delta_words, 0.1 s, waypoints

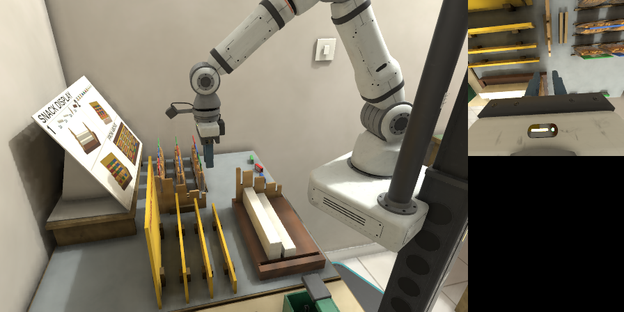R -69 370 705, 1 100 0, -23 0 97, 25. Base. Camera 537, 0 45 89, 100 0 0

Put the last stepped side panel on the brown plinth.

R left 80 down 32 near 6 tipaway 0 open 4 B501500500
